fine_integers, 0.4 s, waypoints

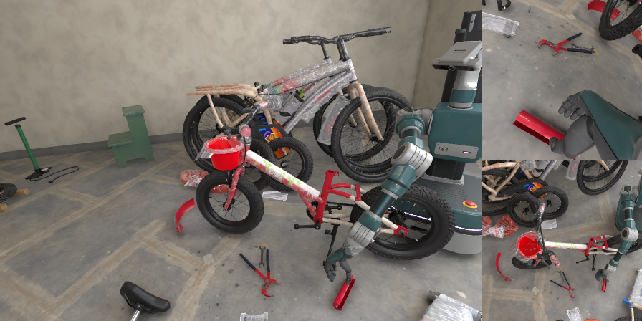R 639 -229 62, 15 29 -95, 3 -96 -29, 47, tips 15 17 124, 21 79 125, 4 79 125, -12 81 122, -27 83 109. Camera 1400 -2 918, -68 -62 -40, -64 76 -9
63886,-22942,6189,-28402,-58,-2259,4654,1493,1729,12438,2078,7860,12524,442,7906,12489,-1227,8100,12166,-2748,8309,10942

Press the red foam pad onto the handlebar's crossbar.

63758,-20870,6274,-27797,310,-1898,5134,1466,1336,12452,2075,8031,12526,443,7989,12499,-1230,8081,12164,-2731,8333,10954
